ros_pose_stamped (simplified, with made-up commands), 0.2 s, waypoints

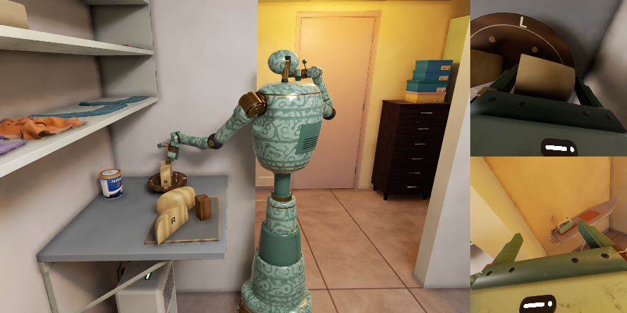R 324 -359 644, 86 50 -7, 48 -86 -18, 110. L 543 476 98, 16 34 -93, 86 -51 -3, 102. Base. Camera -1028 1234 718, 73 -61 -31, -65 -76 -1
right_pose: {position: {x: 0.3236, y: -0.3588, z: 0.6438}, orientation: {x: -0.721, y: -0.126, z: -0.640, w: 0.234}}
right_gripper: {position: 0.1100}
left_pose: {position: {x: 0.5433, y: 0.4761, z: 0.0977}, orientation: {x: -0.853, y: -0.485, z: -0.157, w: 0.107}}
left_gripper: {position: 0.1017}
base: {forward: 0.0000, left: 0.0000, turn_left: 0.000}

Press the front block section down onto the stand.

right_pose: {position: {x: 0.3233, y: -0.3598, z: 0.6435}, orientation: {x: -0.721, y: -0.126, z: -0.641, w: 0.234}}
left_pose: {position: {x: 0.5429, y: 0.4752, z: 0.1013}, orientation: {x: -0.854, y: -0.485, z: -0.156, w: 0.107}}
base: {forward: 0.0000, left: -0.0001, turn_left: 0.000}
